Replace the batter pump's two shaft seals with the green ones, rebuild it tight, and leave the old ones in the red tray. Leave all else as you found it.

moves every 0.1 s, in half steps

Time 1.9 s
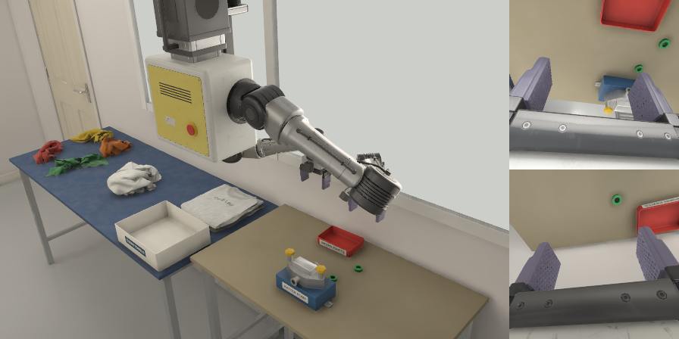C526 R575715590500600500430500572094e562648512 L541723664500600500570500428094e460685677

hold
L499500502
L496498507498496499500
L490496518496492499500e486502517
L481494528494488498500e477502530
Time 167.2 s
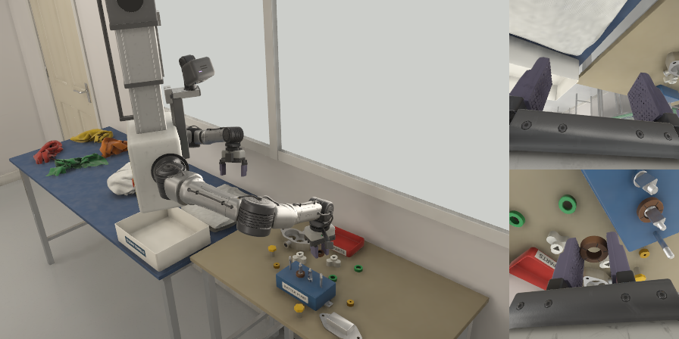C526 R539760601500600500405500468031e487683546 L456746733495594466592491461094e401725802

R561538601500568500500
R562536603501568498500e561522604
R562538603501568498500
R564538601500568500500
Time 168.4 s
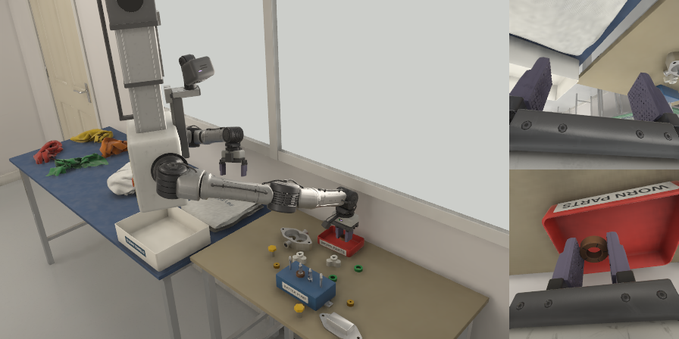C526 R567778647500600500427500568031e507701602 L456746733495594466592491461094e401725802

hold
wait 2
R501514498
R503530500
R503544500e493524520
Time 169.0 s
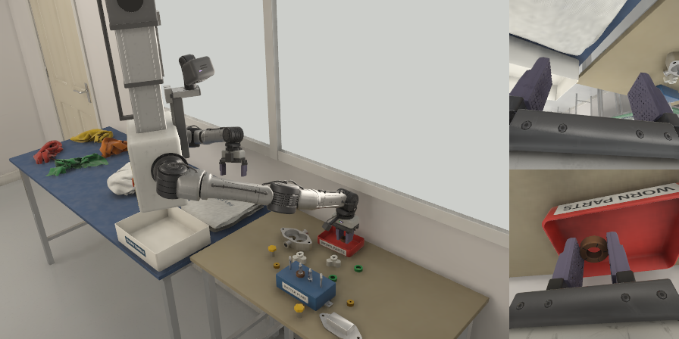C526 R568780647500600500427500568031e507703603 L456746733495594466592491461094e401725802

R502548501e494526526
R503540500
R500528500500500500510
R500512500501500498507
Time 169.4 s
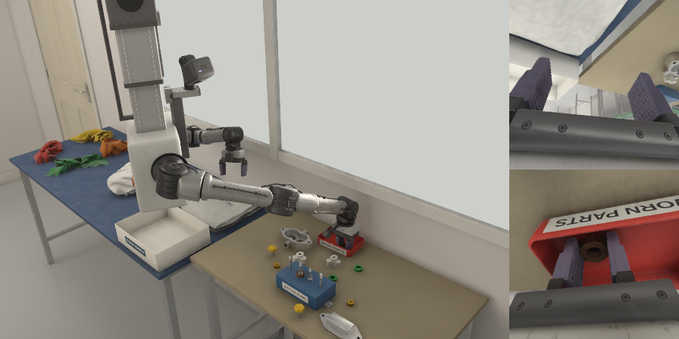C526 R568788647500600500427500568031e506708608 L456746733495594466592491461094e401725802

R500504500
R500502500500500500500
hold
hold
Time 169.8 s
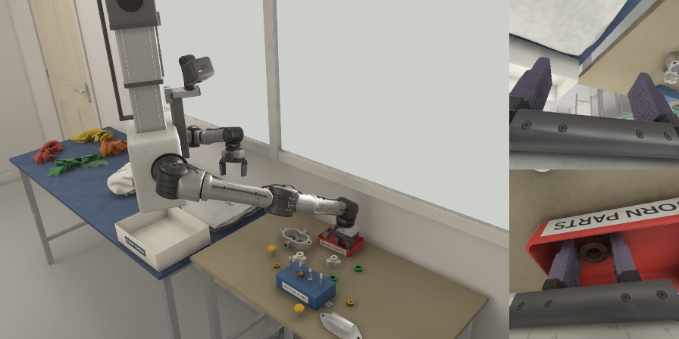C526 R568789647500600500427500568038e506708608 L456746733495594466592491461094e401725802

hold
hold
R501484498
R501466498
R501440498
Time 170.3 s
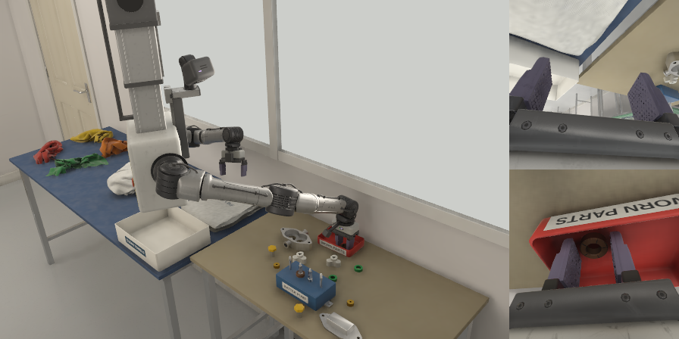C526 R568787647500600500427500568038e506706606 L456746733495594466592491461094e401725802

R497426495500496500504
R481422479500482500500
R464430456500468500500e500436408
R443442431500450500500e489438386
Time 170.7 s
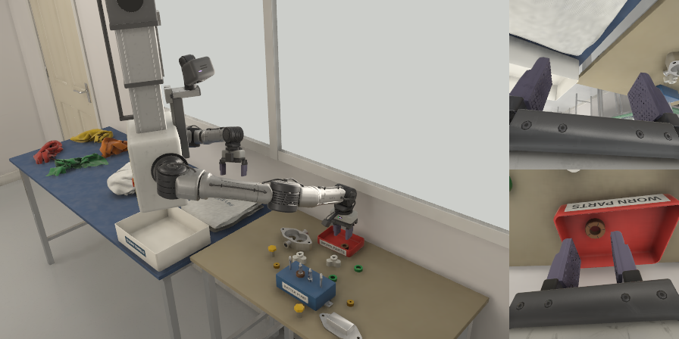C526 R565771643501600500419501559042e507694593 L456746733495594466592491461094e401725802

R428452415499438502500e474446373
R423456408500432503500e463458371
R422456407500430503500e456458379
R422456407499428502500
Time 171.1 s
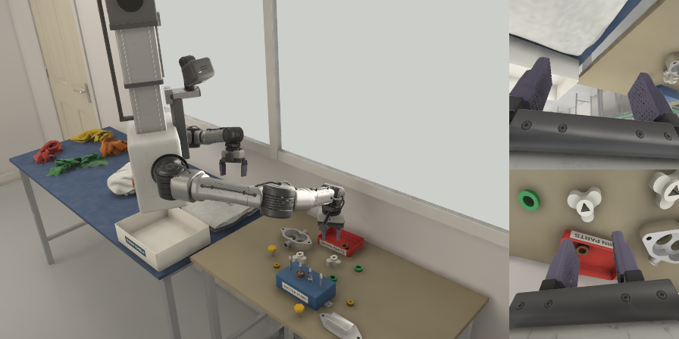C526 R550761625500600500402500518042e500685567 L456746733495594466592491461094e401726802

R420454409500428500500
R420458409499430502500
R422458407499430502500
R422462407499430502500
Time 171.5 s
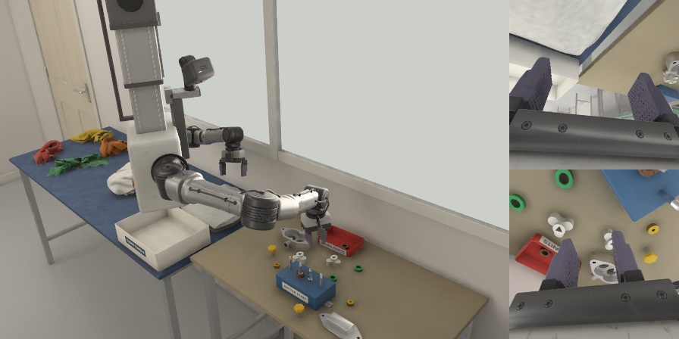C526 R533752607501600500405501468042e486680545 L456746733495594466592491461094e401726802

R425474410500430503500e410494411
R439512427500442503500e429504435
R456554447499460502500e456518462
R475584474499480502500e488526490
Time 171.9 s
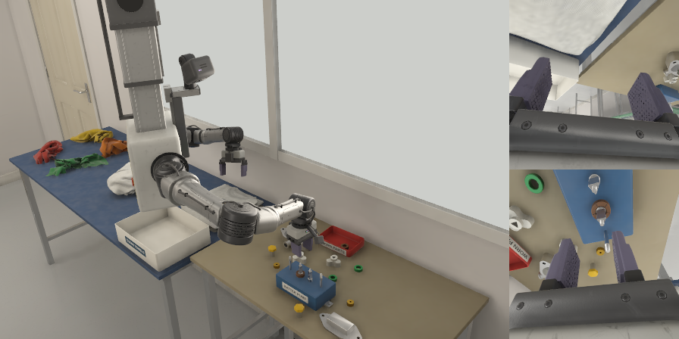C526 R522751593500600500424500436042e472681532 L456746733495594466592491461094e400725802

R489592491500492500500e511526509
R500582500
R503568500
R500550500
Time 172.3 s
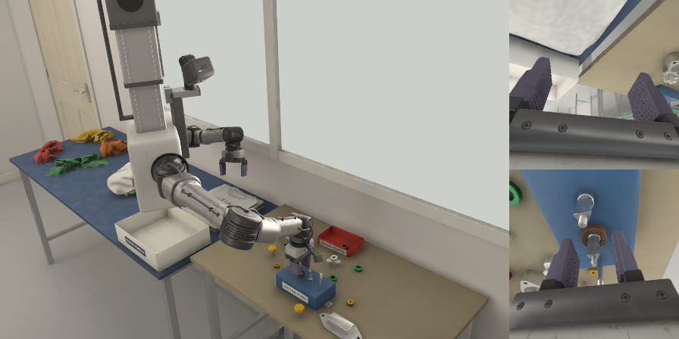C526 R520770591500600500428500431042e475686534 L456746733495594466592491461094e401725802

R500534500500500500478
R500516500
hold
hold
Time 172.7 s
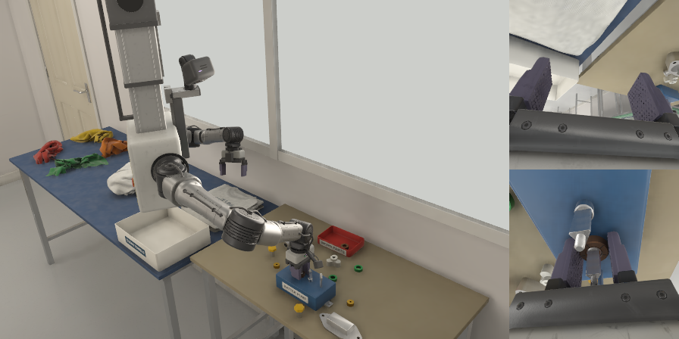C526 R520775591500600500428500431032e476687535 L456746733495594466592491461094e401725802

hold
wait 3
R501494498
R503486500
R503472500
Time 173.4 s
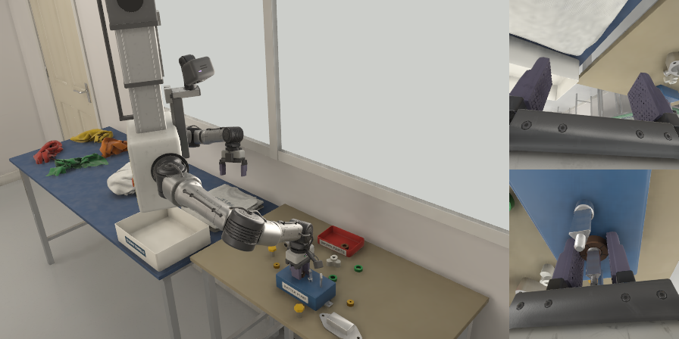C526 R519775591500600500428500431031e476687535 L456746734495594466592491461094e401725802

R503454500
R503442500
R503438497
R503438497
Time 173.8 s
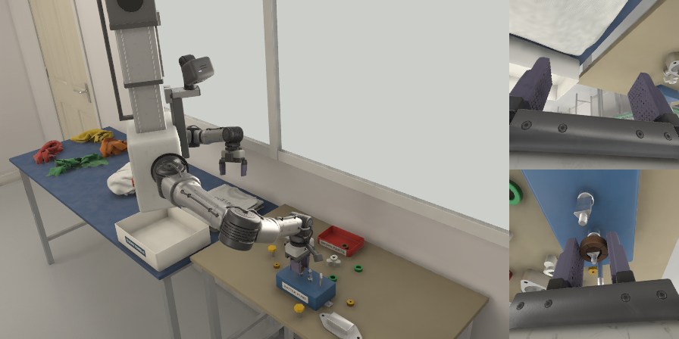C526 R519768591500600500428500431031e473685533 L456746734495594466592491461094e401725802

R503438500500502500500
R508430509500508500500e494476498
R513458522500516500500e514484512
R527496552500530500500e547490540
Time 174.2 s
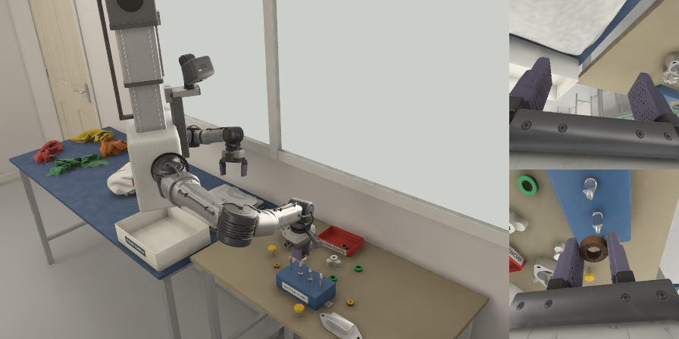C526 R520755592500600500425500434031e473681532 L456746733495594466592491461094e401725802

R542526575500546500500
R553532595500560500500
R556536600500566500500
R558538605500568500500
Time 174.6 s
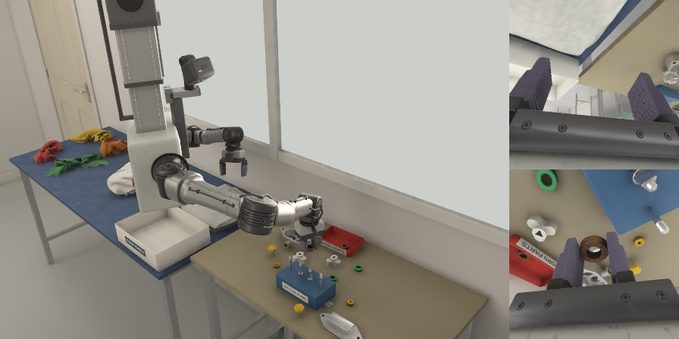C526 R529759607500600500407500463031e488683548 L456746733495594466592491461094e401725802

R558538605500568500500
R558538605501568498500e560524606
R559538603501568498500e551526609
R559538603501568498500e543530613
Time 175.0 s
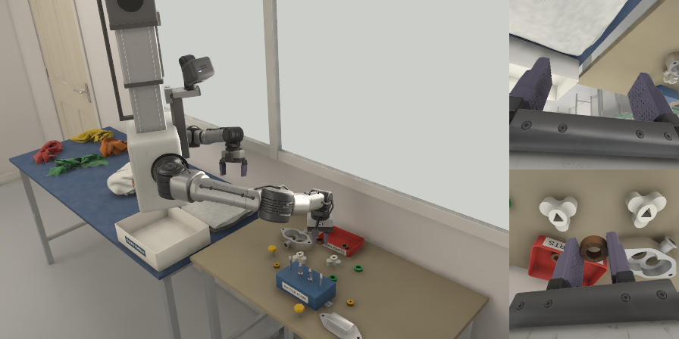C526 R543768631500600500401500517031e501688570 L456746733495594466592491461094e401725802

R558538602500566500500
R556534598500564500500
R551532588500558500500
R539524565500544497500
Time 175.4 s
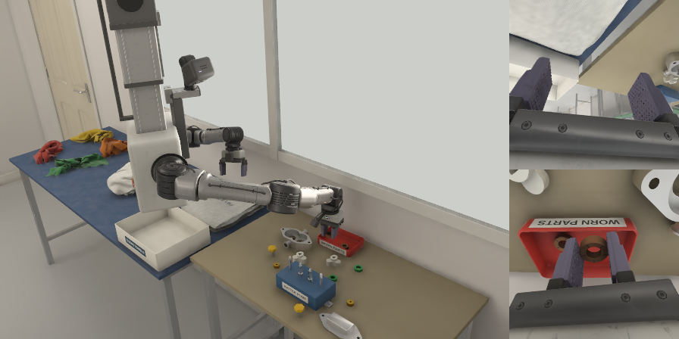C526 R555776652499600500419499558031e507696594 L456746733495594466592491461094e401725802

R523516541500528497500
R513506516
R505502504500504500500
hold
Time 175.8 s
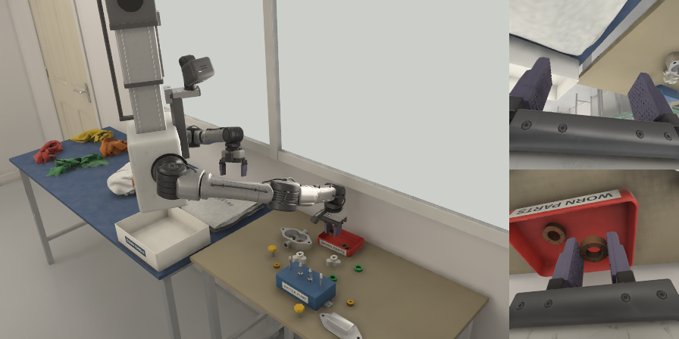C526 R558778657500600500427500568031e507699601 L456746733495594466592491461094e401725802

hold
R498514499
R501530498
R500544500500502500500
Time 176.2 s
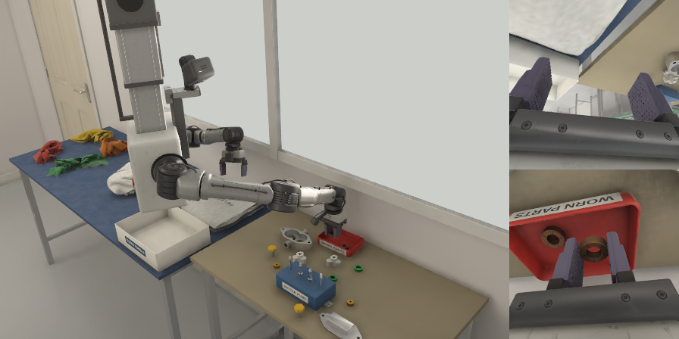C526 R558779657500600500427500568031e507701602 L456746733495594466592491461094e401725802

R499546502e496524520
R500540500
R501526498500500500510
R500514500500500500507
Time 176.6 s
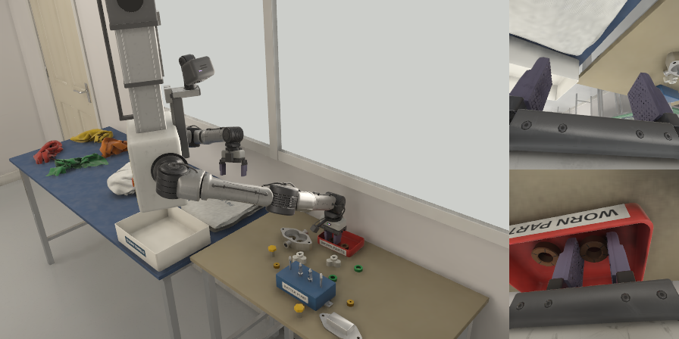C526 R558788657500600500427500569031e506706605 L456746733495594466592491461094e401725802

hold
hold
hold
hold
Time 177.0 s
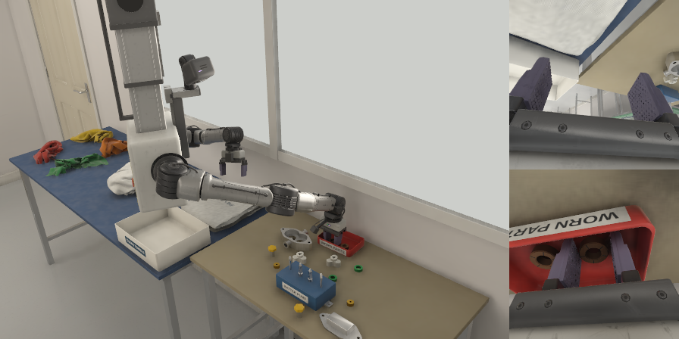C526 R558789657500600500427500569038e506706605 L456746733495594466592491461094e401725802

hold
hold
R500484500
R500468500
R501444498
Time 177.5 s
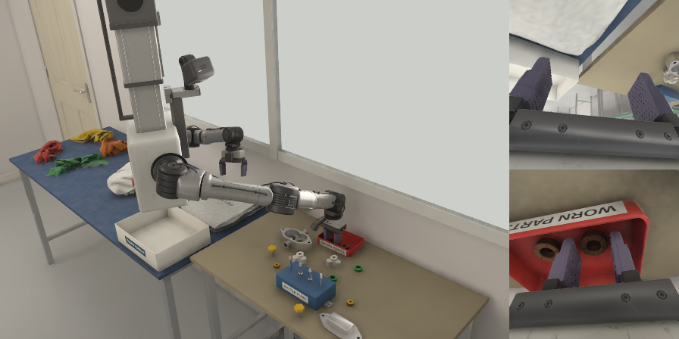C526 R558785657500600500427500569038e507704604 L456746733495594466592491461094e401725802

R502432494500494500506
R512430473500474500500
R521444447500448500500e504464456
R533466418500420500500e500474450
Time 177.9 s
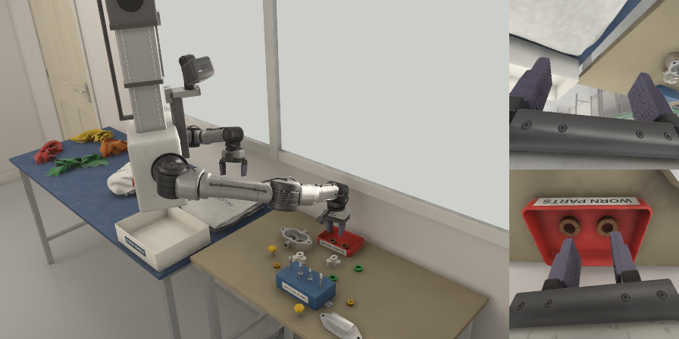C526 R560773652500600500416500554038e508696597 L456746733495594466592491461094e401725802

R540482400500402500500
R543492394500396500500
R543494394500394500500
R541498396500396500500
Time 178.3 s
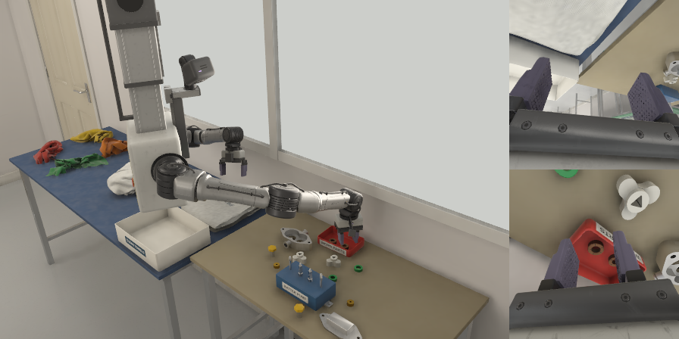C526 R568770631500600500401500487044e506696586 L456746733495594466592491461094e401725802

R540504400498398499500e494510474
R532528419498418499500e497516495
R523556446498444499500e498538514
R511564475500470500500e498544524
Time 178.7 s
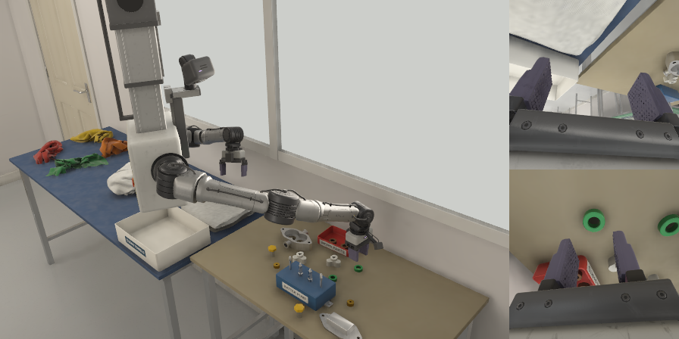C526 R575777613500600500426500433044e505700584 L456746733495594466592491461094e401725802

R502550494
R502526501
hold
hold
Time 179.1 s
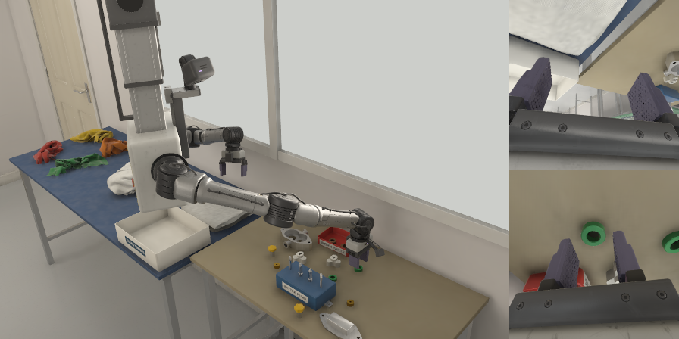C526 R575782613500600500428500431044e504705587 L456746733495594466592491461094e401725802

hold
R500508500
R500516500
R500526500
R500530500
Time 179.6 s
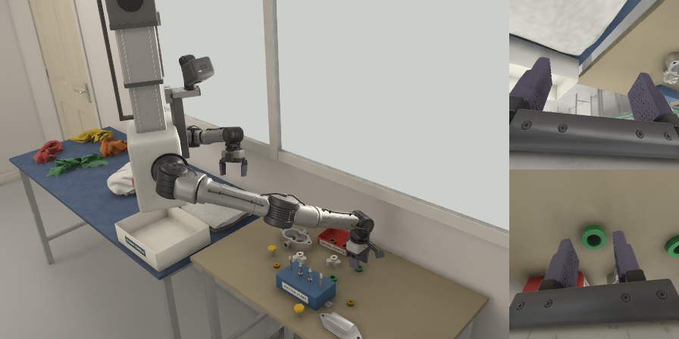C526 R575784613500600500428500431044e504707589 L456746733495594466592491461094e401725802

R500528500
R502522501
hold
R500504500
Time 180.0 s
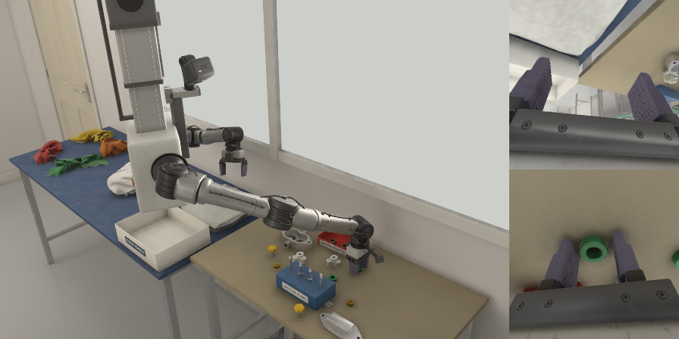C526 R576789613500600500428500431044e504710592 L456746733495594466592491461094e401725802

R500500500
R500500500500500500476
hold
hold
